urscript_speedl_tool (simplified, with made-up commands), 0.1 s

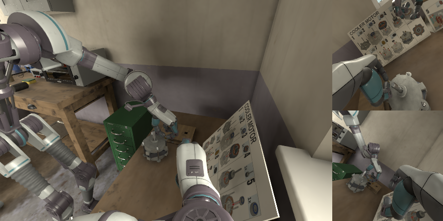R 46 366 295, 7 82 56, 10 -57 82, 19, tips 24 31 133, 25 86 135, 8 54 93. L -20 457 537, 1 100 1, -94 0 34, 0, tips 24 -46 133, 27 -71 135, 9 -54 92. Base. Camera 535, -2 51 86, 100 4 0

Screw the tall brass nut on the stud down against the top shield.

right: speedl(in_tool([0.000, 0.000, 0.000, 0.00, 0.00, 0.00]), a=5)
right: rq_move(214)
right: set_thumb([0.000, 0.000, 0.000])
right: set_index([0.000, 0.000, 0.000])
right: set_middle([0.000, 0.000, 0.000])
left: speedl(in_tool([0.004, -0.001, -0.007, -0.01, -0.07, 1.56]), a=5)
left: rq_move(255)
left: set_thumb([0.000, 0.000, 0.000])
left: set_index([0.001, 0.011, 0.007])
left: set_middle([0.000, -0.001, -0.016])
set_base([0.000, 0.000, 0.00])
